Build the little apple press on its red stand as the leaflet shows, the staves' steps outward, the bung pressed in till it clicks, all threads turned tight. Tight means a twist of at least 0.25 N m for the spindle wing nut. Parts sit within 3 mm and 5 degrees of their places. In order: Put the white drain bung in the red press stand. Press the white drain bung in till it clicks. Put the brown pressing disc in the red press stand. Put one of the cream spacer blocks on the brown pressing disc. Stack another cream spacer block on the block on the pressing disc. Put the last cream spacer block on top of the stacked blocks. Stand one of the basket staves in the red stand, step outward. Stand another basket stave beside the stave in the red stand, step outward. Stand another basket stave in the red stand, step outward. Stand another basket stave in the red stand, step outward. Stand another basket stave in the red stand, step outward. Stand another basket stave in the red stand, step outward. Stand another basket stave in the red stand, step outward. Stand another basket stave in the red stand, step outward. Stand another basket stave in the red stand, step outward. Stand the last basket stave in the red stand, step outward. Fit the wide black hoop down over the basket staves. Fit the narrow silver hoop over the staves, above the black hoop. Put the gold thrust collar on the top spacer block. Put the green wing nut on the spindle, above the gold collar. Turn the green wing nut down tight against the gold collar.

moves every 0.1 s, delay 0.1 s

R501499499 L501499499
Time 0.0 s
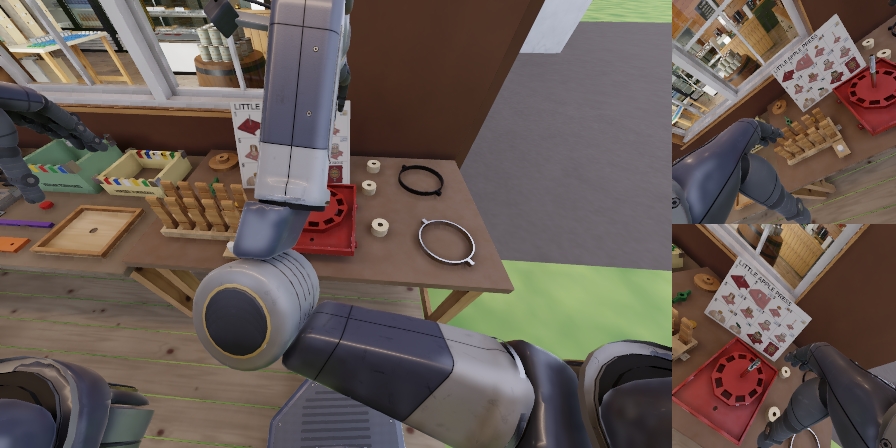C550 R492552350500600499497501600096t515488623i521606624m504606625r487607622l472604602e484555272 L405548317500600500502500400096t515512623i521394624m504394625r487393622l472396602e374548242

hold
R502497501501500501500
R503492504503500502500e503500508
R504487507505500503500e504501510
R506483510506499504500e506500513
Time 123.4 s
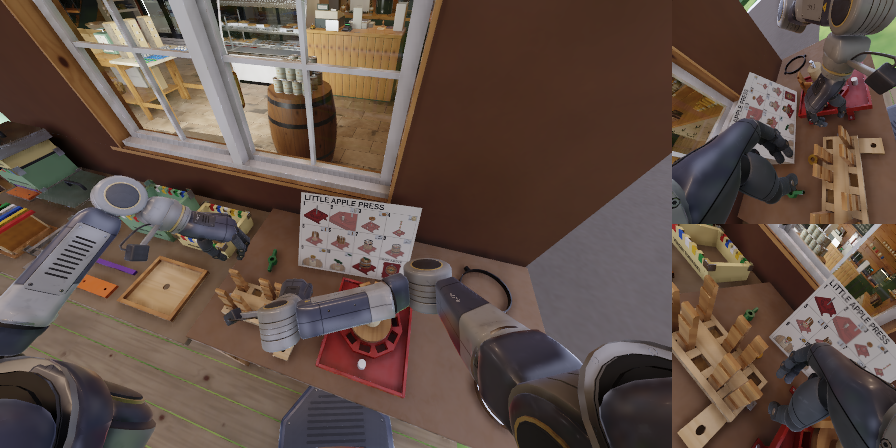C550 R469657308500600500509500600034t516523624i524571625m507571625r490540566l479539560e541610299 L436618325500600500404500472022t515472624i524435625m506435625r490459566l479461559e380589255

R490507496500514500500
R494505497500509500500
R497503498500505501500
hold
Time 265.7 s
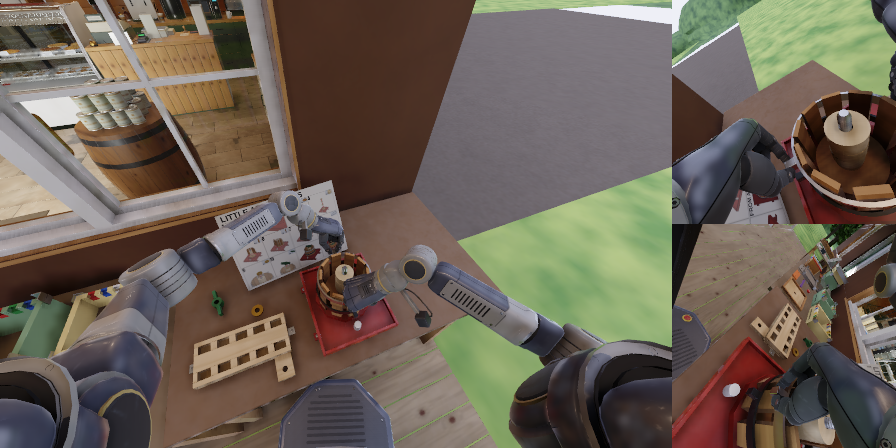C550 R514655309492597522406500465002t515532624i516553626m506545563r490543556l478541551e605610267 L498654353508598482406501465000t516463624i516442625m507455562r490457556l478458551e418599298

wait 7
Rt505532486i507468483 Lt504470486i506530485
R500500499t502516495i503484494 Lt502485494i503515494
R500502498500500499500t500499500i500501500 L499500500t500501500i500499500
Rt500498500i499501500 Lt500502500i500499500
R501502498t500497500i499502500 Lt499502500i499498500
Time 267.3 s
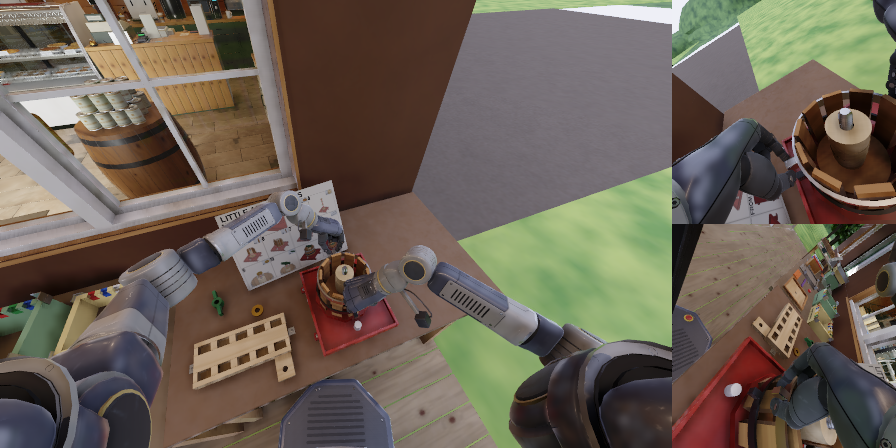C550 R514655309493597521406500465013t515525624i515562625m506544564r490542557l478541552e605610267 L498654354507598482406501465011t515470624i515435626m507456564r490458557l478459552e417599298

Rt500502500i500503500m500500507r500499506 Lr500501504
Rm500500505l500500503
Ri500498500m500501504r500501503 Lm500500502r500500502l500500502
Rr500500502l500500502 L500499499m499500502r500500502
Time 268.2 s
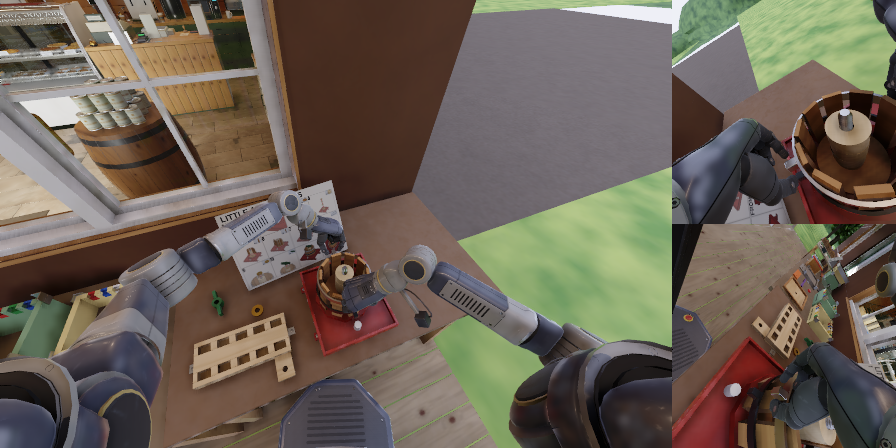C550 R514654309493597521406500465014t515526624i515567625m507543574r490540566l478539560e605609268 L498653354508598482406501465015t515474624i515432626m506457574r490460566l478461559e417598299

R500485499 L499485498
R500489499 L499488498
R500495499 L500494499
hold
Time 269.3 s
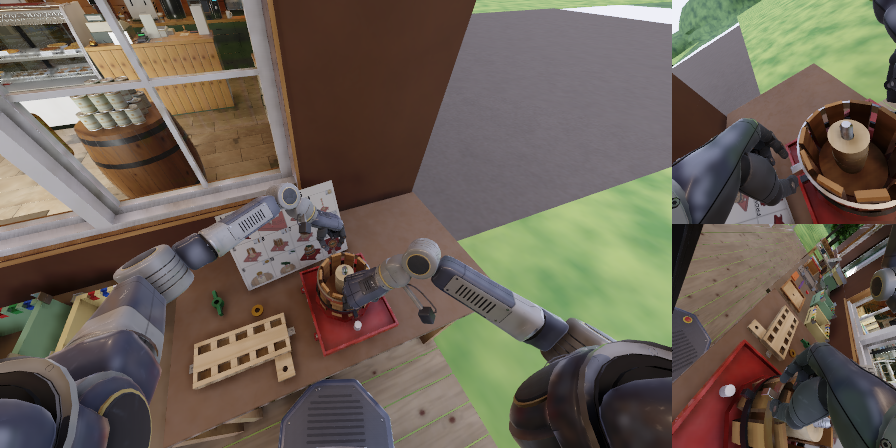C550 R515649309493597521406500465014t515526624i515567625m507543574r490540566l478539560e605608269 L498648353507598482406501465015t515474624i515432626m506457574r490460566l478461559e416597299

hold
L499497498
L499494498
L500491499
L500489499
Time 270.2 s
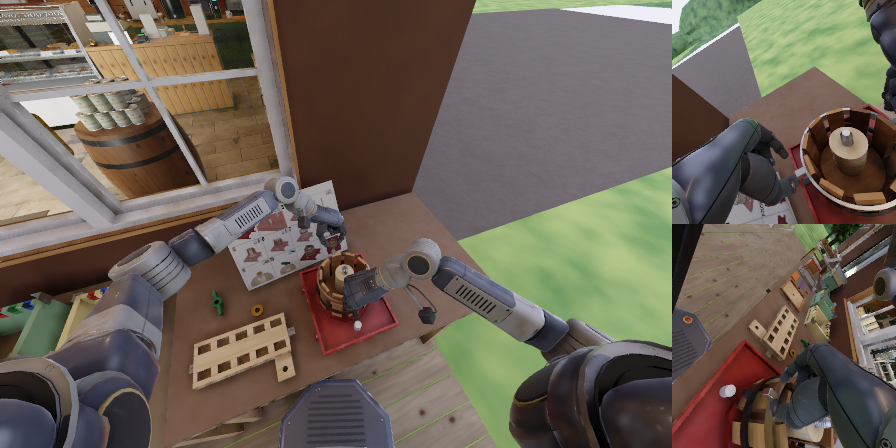C550 R515649309492597521406500465014t515526624i515567625m507543574r490540566l478539560e605608269 L498642353507598482406501465015t515474624i515432626m506457574r490460566l478461559e415594300

Le499495502
hold
hold
hold
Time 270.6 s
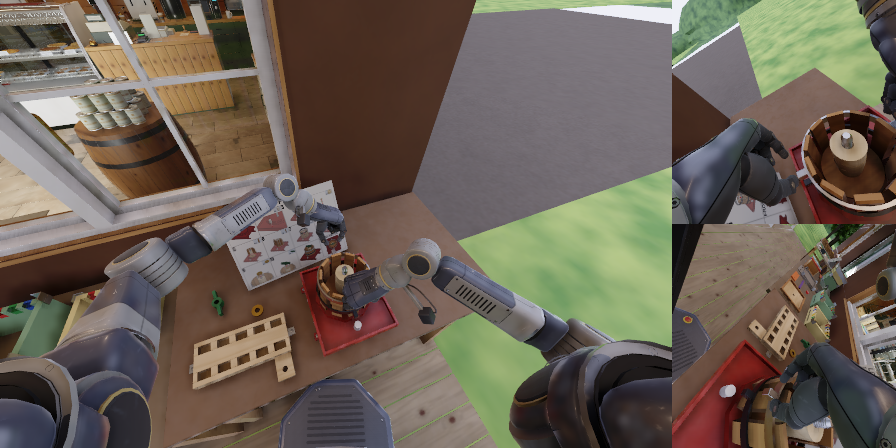C550 R515649309493597521406500465014t515526624i515567625m507543574r490540566l478539560e605608269 L498640353507598482406501465015t515474624i515432626m506457574r490460566l478461559e415593300

Lt500501500i500499500
Lt500509502i499489502
Lt500522502i499476501
Lt500532500i500468498
Lt500529497i501474496
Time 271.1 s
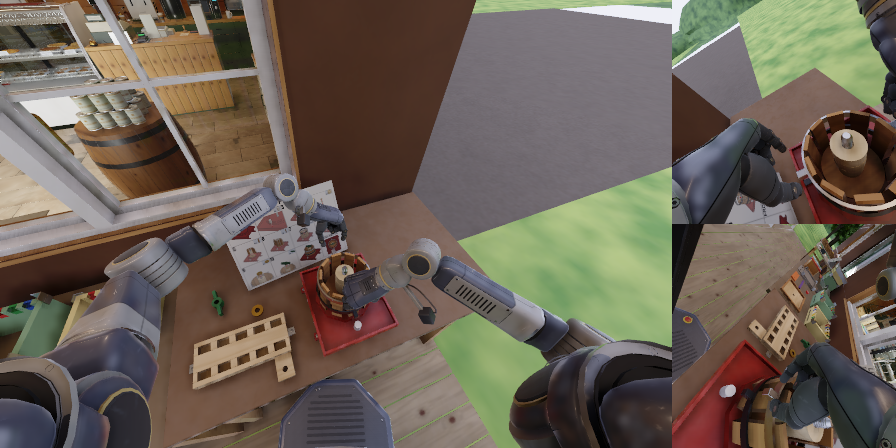C550 R515649309493597521406500465014t515526624i515567625m507543574r490540566l478539560e605608269 L498641353508598482406501465048t515495626i515408627m506457574r490460566l478461559e415593300

Li501486497
Lt500507498
hold
hold
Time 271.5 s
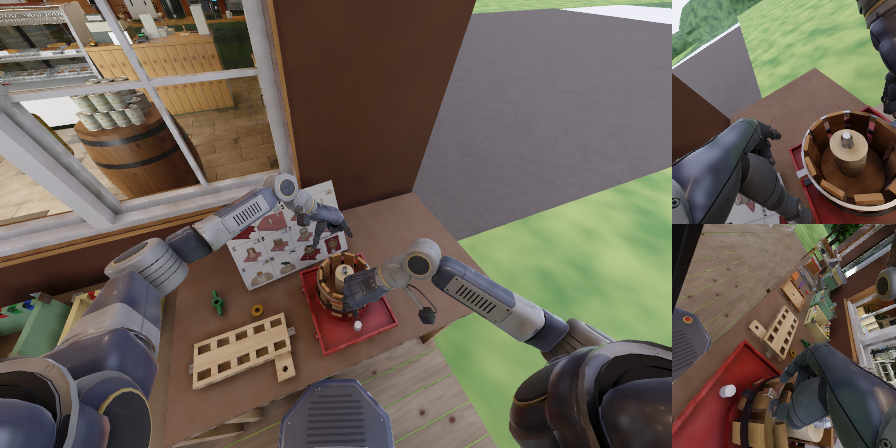C550 R515649309493597521406500465014t515526624i515567625m507543574r490540566l478539560e605608269 L498641353508598482406501465072t515512623i515394624m506457574r490460566l478461559e415593300

R500496499 L496502497t500488502i500508502
R502492500500501500500 L491505495501499500500t500484500i499512502
R507488502500503500500 L485510491501497500500t500486498i500512501
R513486504499505500500 L479515488500496500500t500490492i500511494
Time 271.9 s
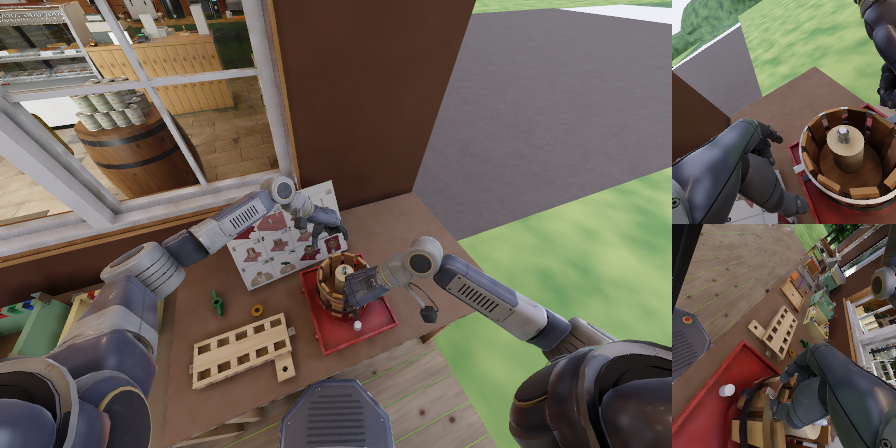C550 R516646309493597521406500467014t515526624i515567625m507543574r490540566l478539560e606607268 L494643351508598483407501463051t515497623i515406626m506457574r490460566l478461559e411595297

R521485507498508499500 L472520485500495500500t501489485i500510489
R528485510498511499500 L467523483500495501500t501490486i501512483e478514472
R534487513498513500500 L465525481500494501500t500495491i500507489e478514468
R539490515497515500500 L464526481500494501500t500497496i501503493e481515464
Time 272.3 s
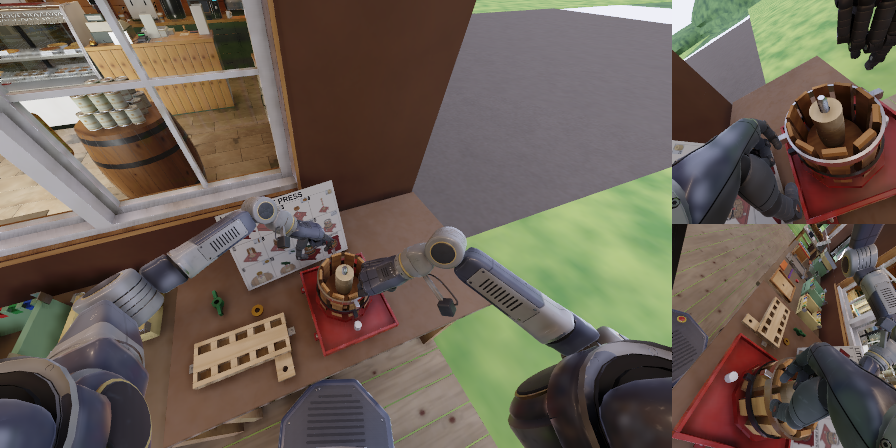C550 R528640314496598519402500483014t515526624i515567625m507543574r490540566l478539560e611604262 L481653345509598484410501455031t516485608i516422609m506457574r490460566l478461559e402602284

R541491516497515499500 L463527481500494501500t500495498i499499505e484515463
R541491516497515499500 L463528481500494501500t501487497i501509503m500500497r500500498l501500498e486514462
R539492516497515500500 L463527480500494500500t500498500i500503498m500500499r500499500l501500500e489513462
R538492514497514500500 L463526481500494500500t500494499i502509493m500500498r500500498l500500499e492511462
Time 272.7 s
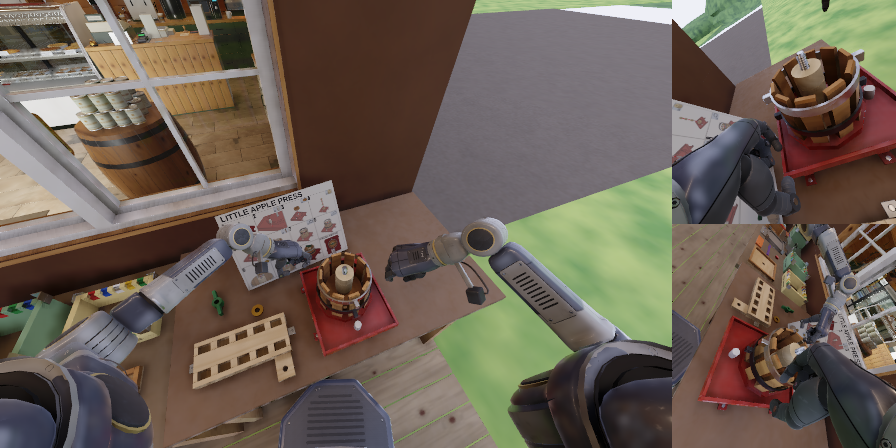C550 R547636322501599515400500506014t515526624i515567625m507543574r490540566l478539560e615601254 L464666337510598486415501447019t517476606i516427611m506457572r490460565l479461558e396609267

R532493512498512500500 L463527481500494501500t501490497i503513490m500500497r500500497l500500497e495510464
R526494510498510500500 L463527481500494501500t500506501i500495500m500500502r500500501l500500501e498509466
R518496506499507500500 L463527481500494501500e499507467
R511498503499504500500 L464527481500494501500t499511502i498489503r500500502l500500502
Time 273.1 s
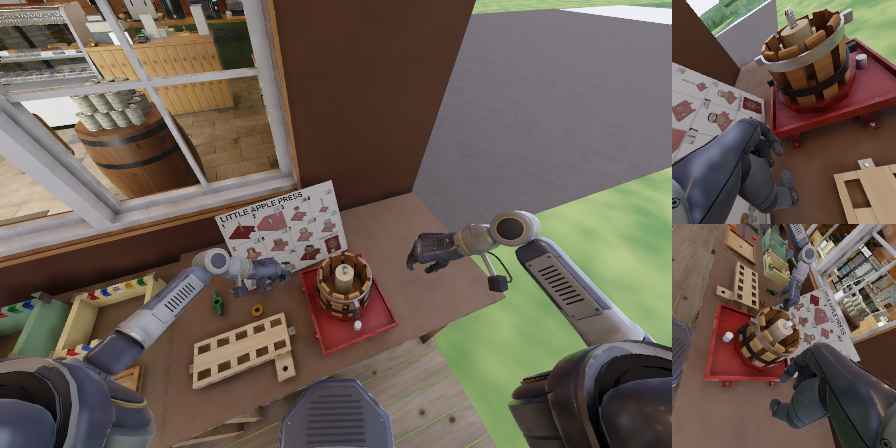C550 R559633326502599512402499521014t515526624i515567625m507543574r490540566l478539560e617599251 L448678329510599487421500439023t516479606i517426607m506457574r490460565l479461559e394613250

R505498502500502499500 L466527482500495501500r500500501l500500501
L470527485500495501500
R499500499500500500500 L477525488500496501500
L483520490500497501500
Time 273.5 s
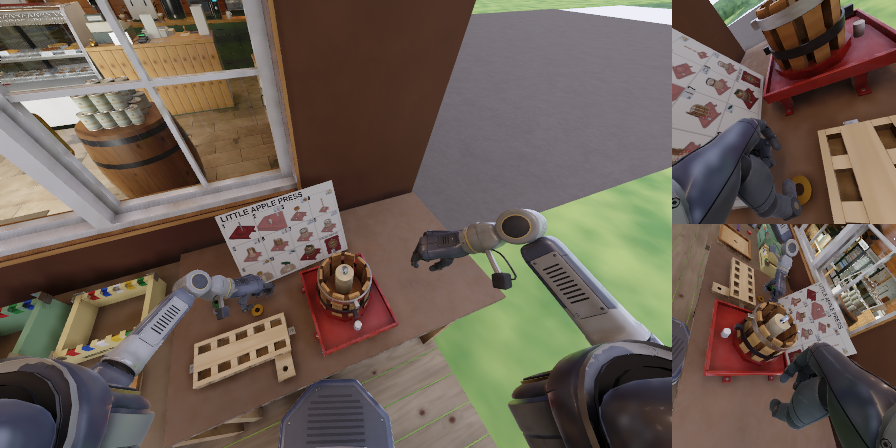C550 R560633327503599511403500523014t515526624i515567625m507543574r490540566l478539560e617599251 L435690322510599488426500433028t516483607i516423607m506457574r490460566l478461560e397616241

L490514494
L495510497
L498505499
hold
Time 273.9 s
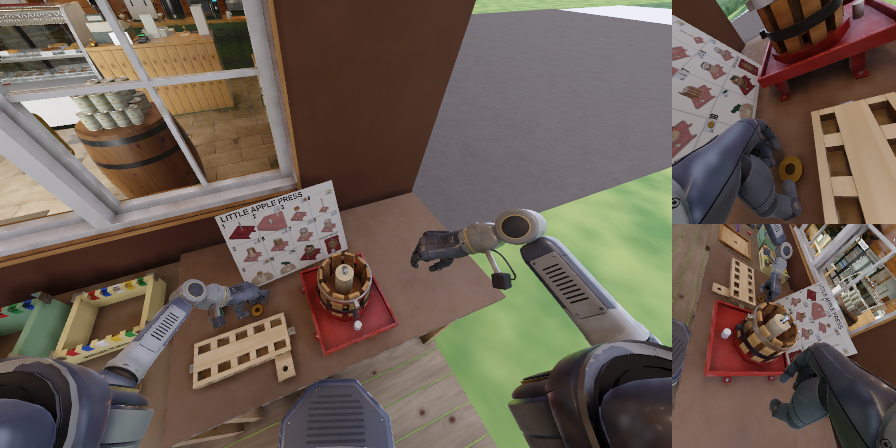C550 R560633327503599511403500523014t515526624i515567625m507543574r490540566l478539560e617599251 L431695321510599488427499432028t516483607i516423607m506457574r490460566l478461560e399618240

hold
hold
L501506499
L501513499e503502505
L500516499
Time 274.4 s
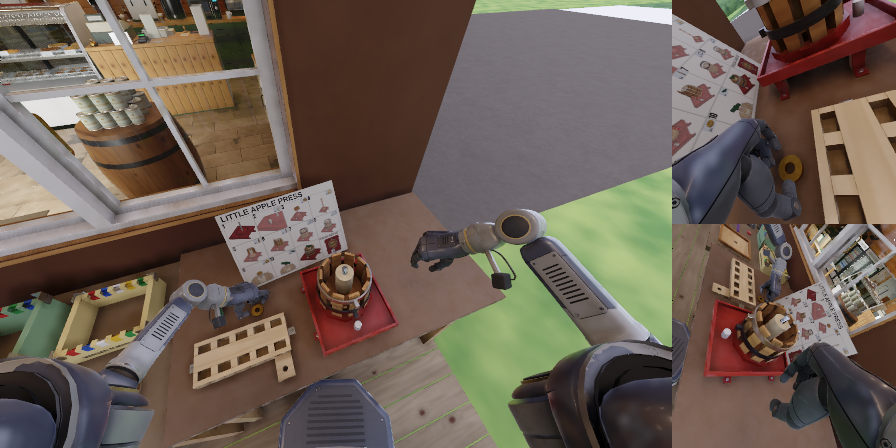C550 R560633327503599511403500523014t515526624i515567625m507543574r490540566l478539560e617599251 L432697321510599488427499432028t516483607i516423607m506457574r490460566l478461560e400618241

L499515499
L500510500
L500505499
hold
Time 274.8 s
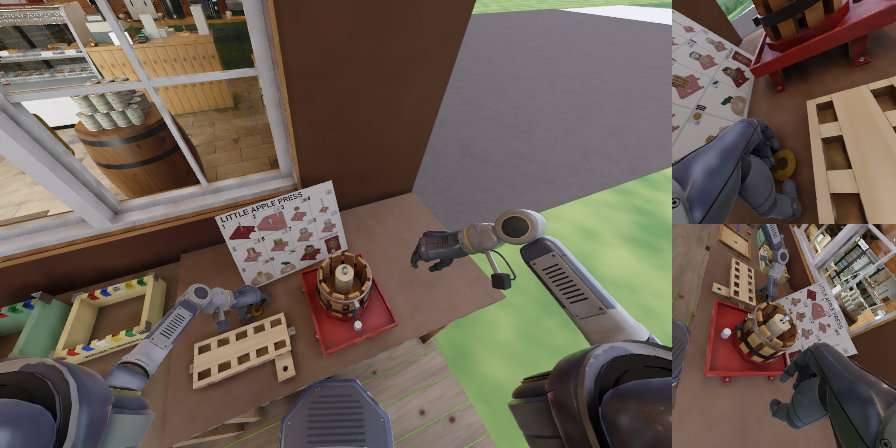C550 R560633327503599511403500523014t515526624i515567625m507543574r490540566l478539560e617599251 L432702321510599488427499432028t516483607i516423607m506457574r490460566l478461560e401620242

hold
hold
Lt500495500i500505501
L500501499
L500500499
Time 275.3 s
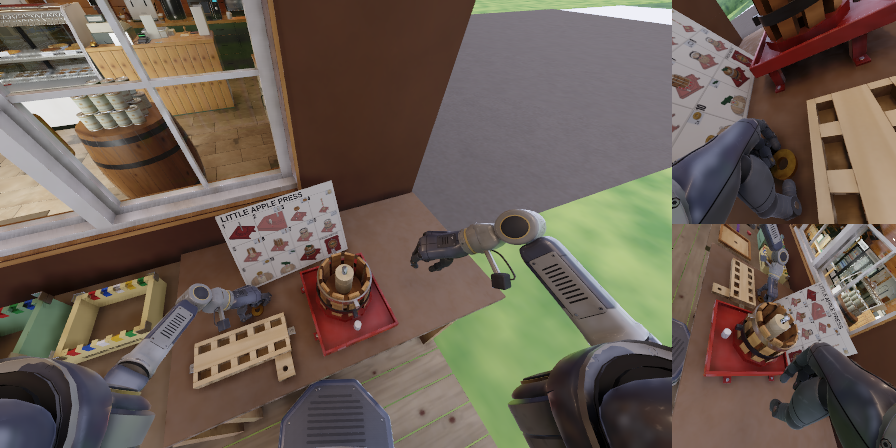C550 R560633327503599511403500523014t515526624i515567625m507543574r490540566l478539560e617599251 L431702321510599488427499432025t516481606i516425607m506457574r490460566l478461560e401620242

Li501505500
Lt500503500i501505500
Lt500501499i500502499m500500499l500500499
Lt500498499i500502499m500500497r500500497l501500497
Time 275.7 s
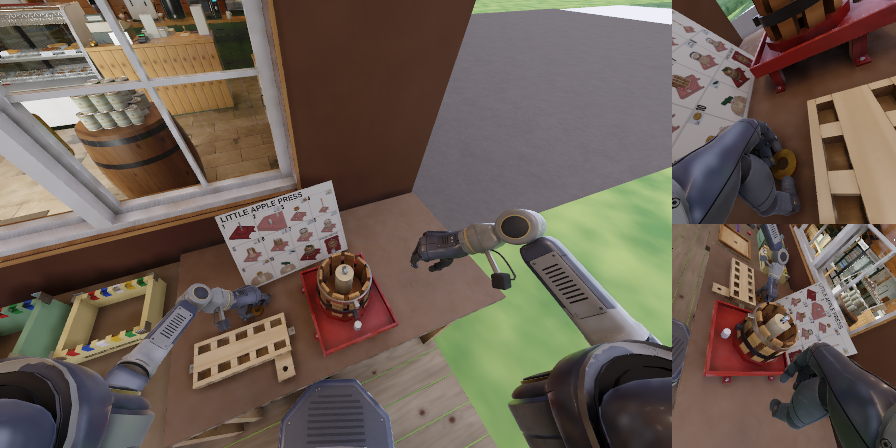C550 R560633327503599511403500523014t515526624i515567625m507543574r490540566l478539560e617599251 L432702321510599488427499432022t516480607i517430608m506457574r490460566l478461560e401620242

Lt500496499i500501499
Lt500495499i500503499m500500497r500500497l501499497
L500500499i501504499m500500497r500500497l500500498
Lm500500497r500500497l500500498
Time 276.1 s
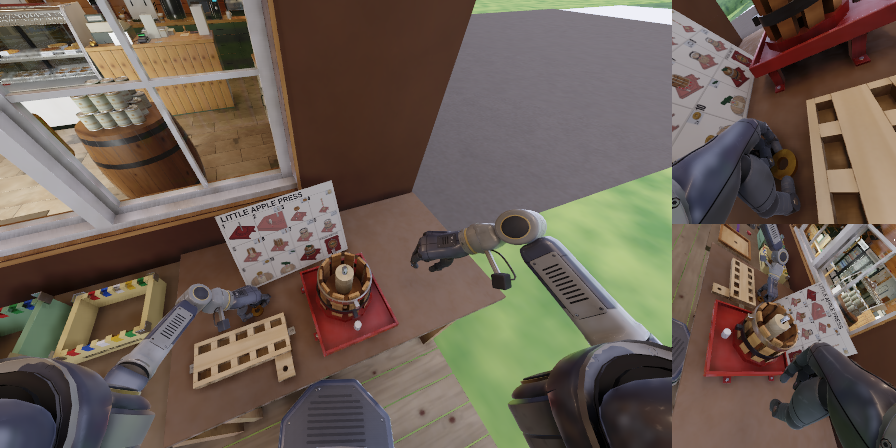C550 R560633327503599511403500523014t515526624i515567625m507543574r490540566l478539560e617599251 L432702321510599488427499432021t516478606i517429607m506457571r490460563l479460556e401620242

Lt501497500m500500497r500500497l500500498
Lm500500497l500499498
L500501499
Lm500499497r499499498l500499499
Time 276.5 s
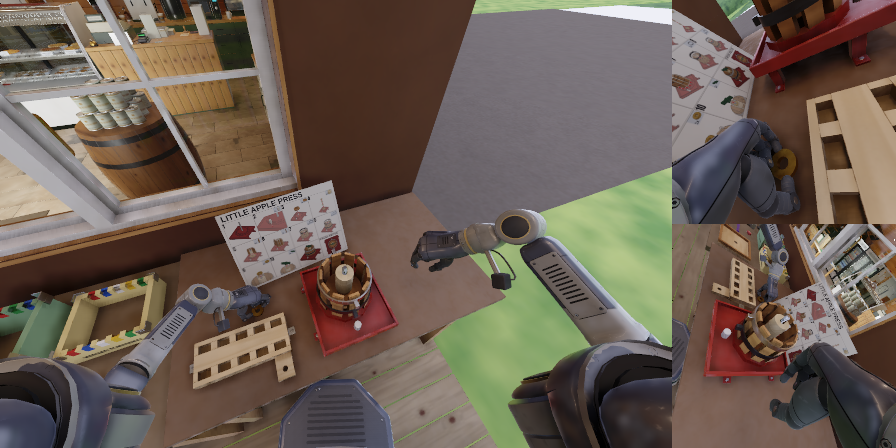C550 R560633327503599511403500523014t515526624i515567625m507543574r490540566l478539560e617599251 L432702321510599488427499432020t517478606i517429607m506456567r490460559l479460553e401620242

hold
hold
L500497499r500498499l500500499
L501493499
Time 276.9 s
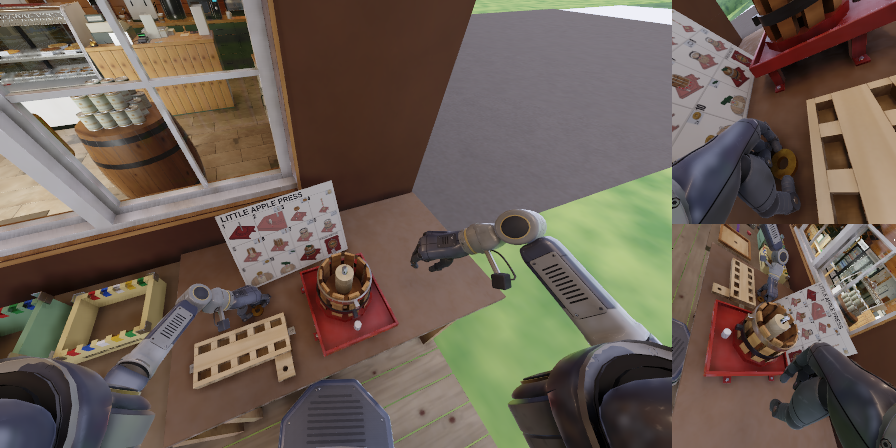C550 R560633327503599511403500523014t515526624i515567625m507543574r490540566l478539560e617599251 L432702321510599488427499432021t517478607i517429607m506455564r490459558l478459553e401620242

L504485500
L507477500t500498499i500503500m500500501l501500500
L513469501i500502500m500500502r500501502l501500501
L519463502i500503499l501500502e489490498
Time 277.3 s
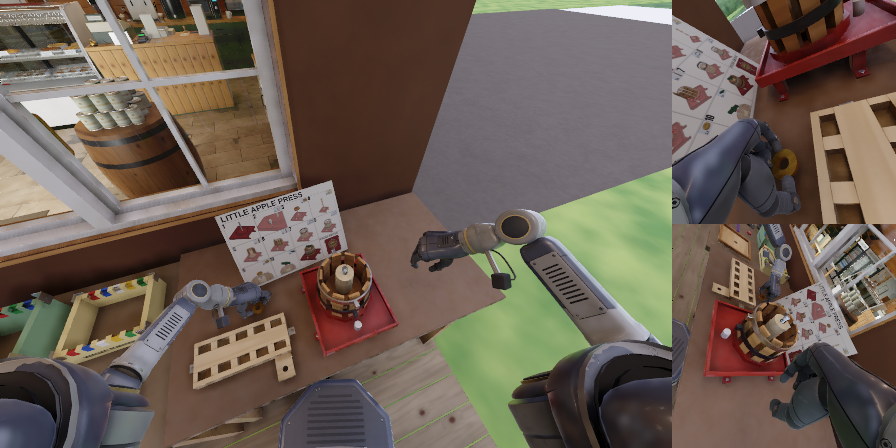C550 R560633327503599511403500523014t515526624i515567625m507543574r490540566l478539560e617599251 L435692321510599488427499432021t517478607i517429608m506456565r490458558l479459552e399617240

L525460502i500504499e489490502
L529459503e491492506
L533459504t500497499m500500499r500500499l500500499e493493510
R500499499 L534460504e495494514
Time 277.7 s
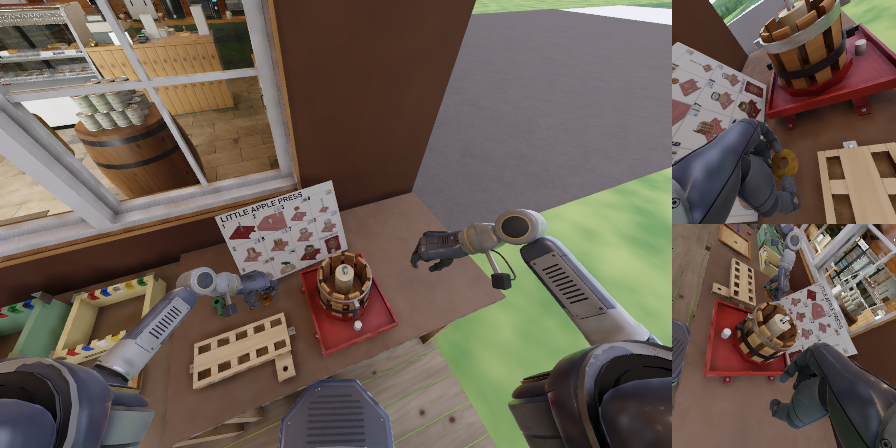C550 R560633327503599511403500523014t515526624i515567625m507543574r490540566l478539560e617599251 L448675323510599488427499432021t517478607i517429608m506455566r490458559l479459554e394614242

L534460504r500499498e496495518
L534460503m500500499e498496522
L536461504e500497526
L537463504e503497531
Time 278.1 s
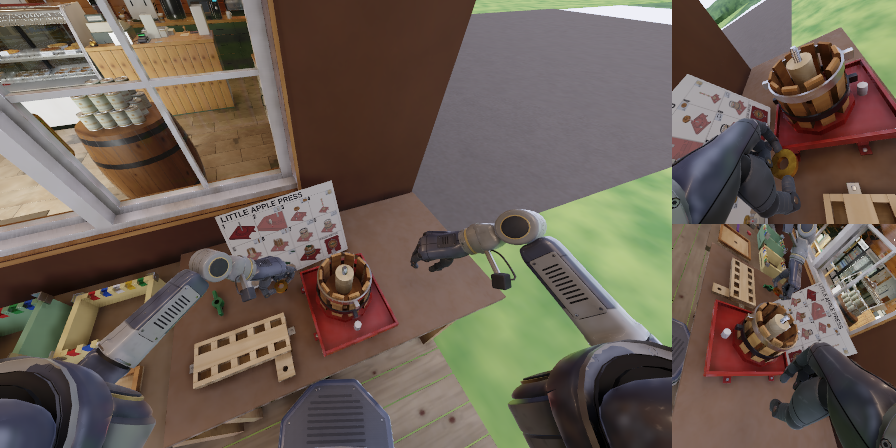C550 R560633327503599511403500523014t515526624i515567625m507543574r490540566l478539560e617599251 L463657325510599488427499432021t517478607i517429608m506455565r490458558l478459553e393612252

L539466504e506497535
L541469505e510496539
L543472505e514495542
L545474505e518494543
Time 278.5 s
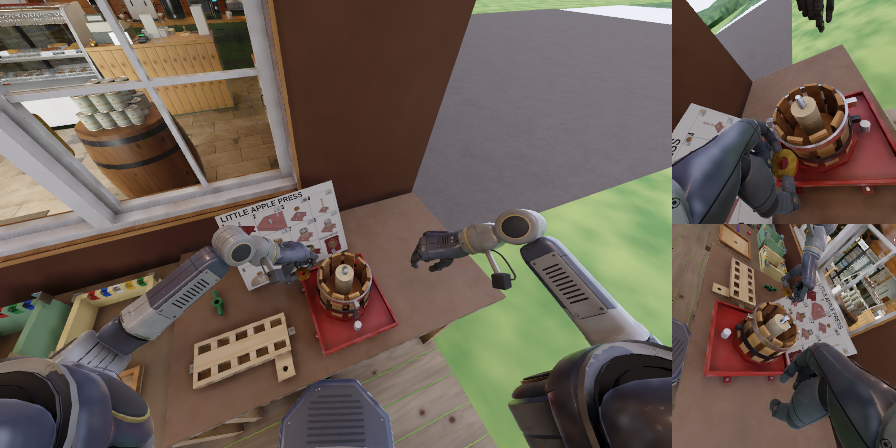C550 R560633327503599511403500523014t515526624i515567625m507543574r490540566l478539560e617599251 L481643327509599488426499432021t517478607i517429608m506455565r490458558l478459553e398610269

L545477505e522492542
L543481505e524491539
L537490504501499499500e523494530
L530499502
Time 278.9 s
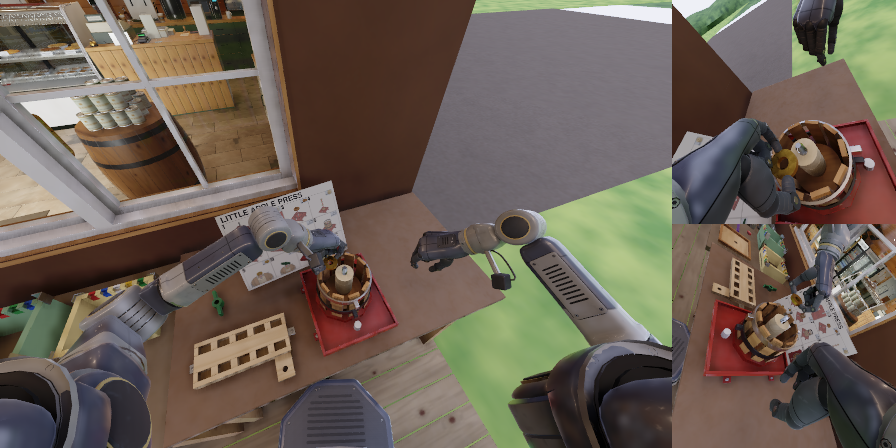C550 R560633327503599511403500523014t515526624i515567625m507543574r490540566l478539560e617599250 L500636330510599488427499432021t517478607i517429608m506455565r490458558l478459553e408606286

L520506501
L512510500
L505512499
L500511499
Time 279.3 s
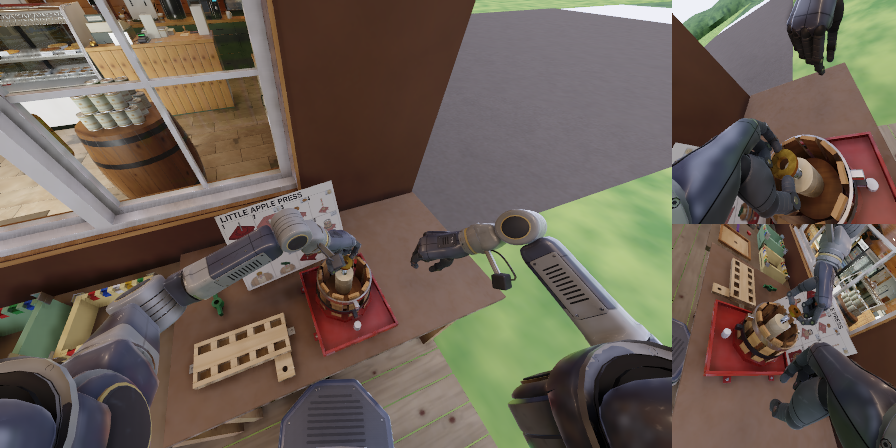C550 R560633327503599511403500523014t515526624i515567625m507543574r490540566l478539560e617599251 L507640331510599488427499432021t517478607i517429608m506455565r490458558l478459553e412608288

L499506499
L499501499
hold
hold
L498501499499500499500
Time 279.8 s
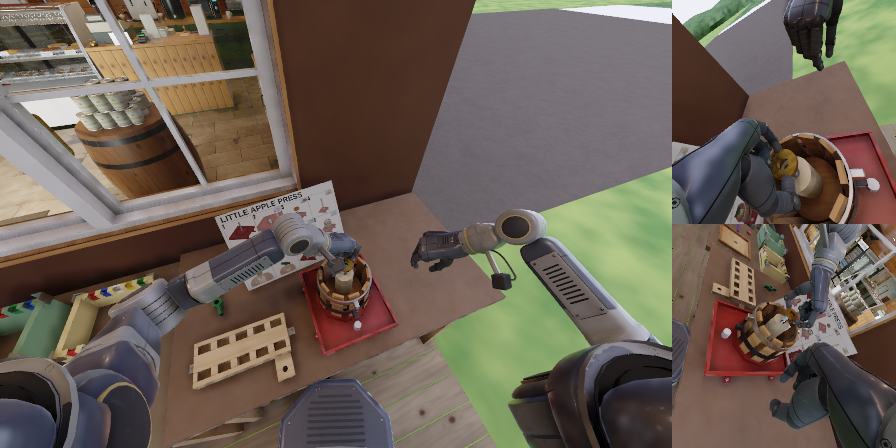C550 R560633327502599511403500523014t515526624i515567625m507543574r490540566l478539560e617599251 L507641331510599488427499432021t517478607i517429608m506455565r490458558l478459553e413609287

L497504499498500497500
L498507499
L498509498499500498500
L498511499
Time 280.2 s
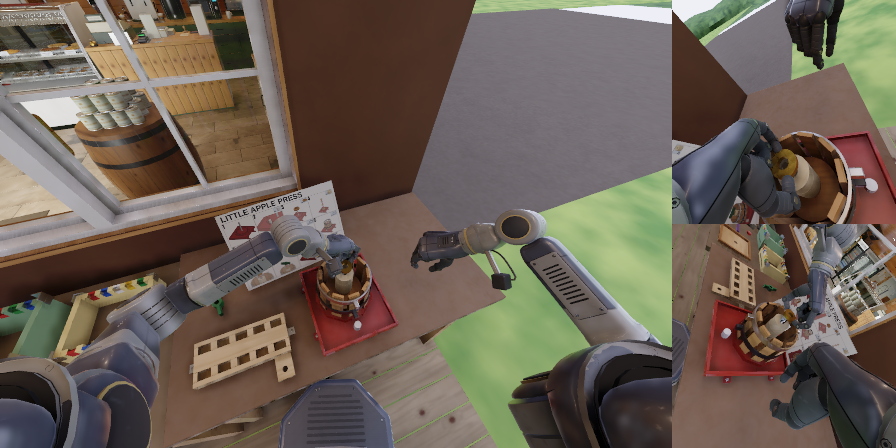C550 R560633327502599511403500523014t515526624i515567625m507543574r490540566l478539560e617599251 L506644331514598486427500432021t517478607i517429608m506455565r490458558l478459553e412611285

L499511499i501505498l500499499
L500510499
L499509499e500501499
L499507499e499500500
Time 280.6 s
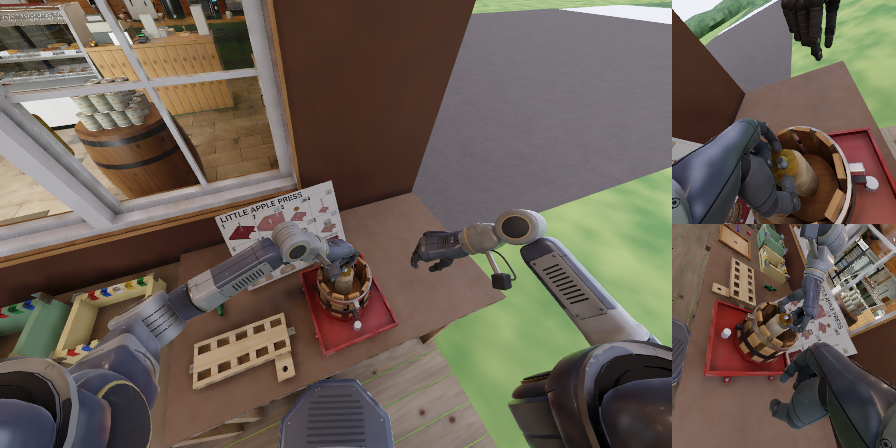C550 R560633327502599511403500523014t515526624i515567625m507543574r490540566l478539560e617599251 L506649331514598486427500432021t517478607i517429608m506455565r490457557l478458552e412612283

L499504499
L499502498
hold
hold
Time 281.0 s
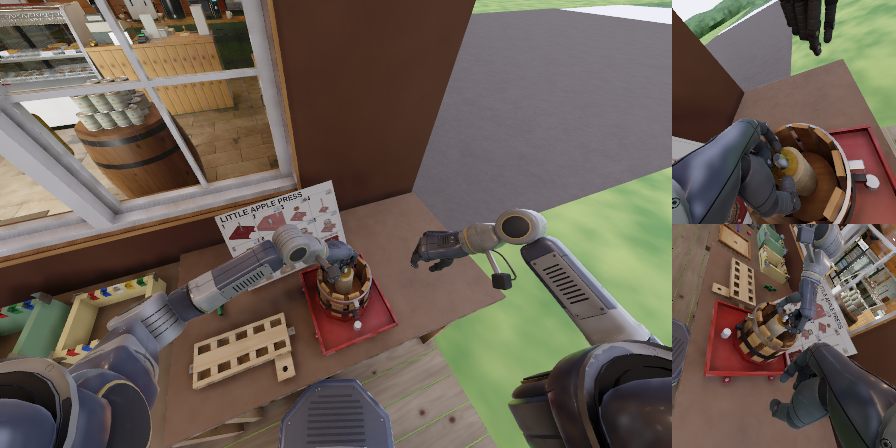C550 R560633327502599511403500523014t515526624i515567625m507543574r490540566l478539560e617599251 L506651331514598486427500432021t517478607i517429608m506455565r490457557l478458552e412613283

L500500499t500498499i500503499
Lt500499500i500501500
Lt500501500i500499500
Lt500503500i500498500
L499498499t499504500i500497500
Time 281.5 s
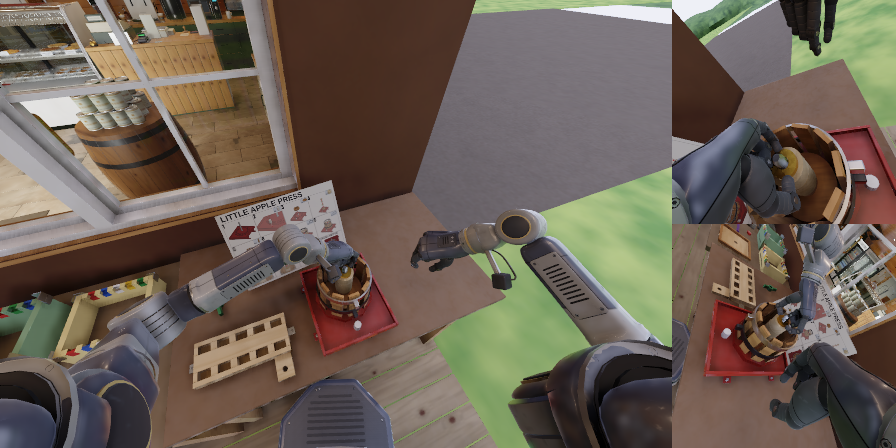C550 R560633327503599511403500523014t515526624i515567625m507543574r490540566l478539560e617599251 L506651331514598486427500432022t517478606i517428608m506455565r490457557l478458552e412613283

L499495499i500497500
L499491499i500497500m500500502r500501502l500501501
L499487498m500501505l500500503
L499482499m500500506r500503504l501502505
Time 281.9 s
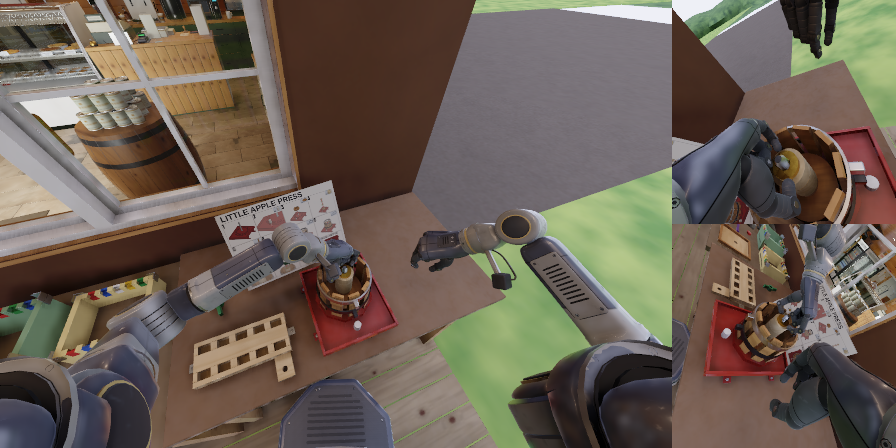C550 R560633327502599511403500523014t515526624i515567625m507543574r490540566l478539560e617599251 L506648331514598486427500432027t516482607i517424608m506456566r490458558l478459552e412611284

L500478499m500500506r500503504l500501503
L500478499m500500504
L499481499m500501503r500500502l500500502
L499486499r500500502
